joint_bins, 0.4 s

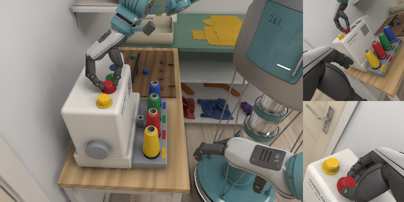R joints 71 16 -56 73 35 -78 56, 639 -94 288, 3 17 -99, 99 -14 1, 21, tips 16 28 124, 22 64 125, 4 63 125. L joints 46 51 -36 90 98 -67 -37, 496 237 254, -4 -27 -96, -52 83 -21, 96, tips 15 12 123, 21 -106 124, 4 -106 125. Torso joints 407. Base. Camera 722 368 624, -31 -68 -66, -91 42 0

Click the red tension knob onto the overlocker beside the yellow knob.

123 128 127 125 125 134 127 14 128 132 125 127 124 126 128 125 127 129 127 128 127 128 128 128 255 128 128 128 128 128 128 128 128 128 128 128 128 128
